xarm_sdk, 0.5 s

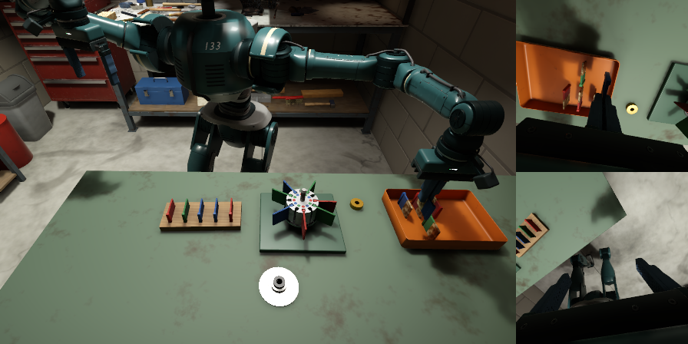R 344 -157 309, 0 0 -100, 0 -100 0, 110. L 254 683 130, -1 -1 -100, 34 -94 1, 3. Base. Camera 801 503 598, -67 -30 -67, -41 91 0
right.set_servo_cartesian([344.3, -157.2, 309.0, -180.0, 0.0, 0.0])
right.set_gripper_position(850)
left.set_servo_cartesian([254.4, 682.5, 130.1, 179.6, 0.8, 19.9])
left.set_gripper_position(21)
base.move(0.0, 0.0, 0.0)

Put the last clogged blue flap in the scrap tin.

right.set_servo_cartesian([344.3, -157.3, 309.1, -180.0, 0.0, 0.0])
left.set_servo_cartesian([251.9, 693.3, 92.2, 180.0, 0.4, 22.5])
left.set_gripper_position(0)
base.move(-0.2, -0.1, 0.0)
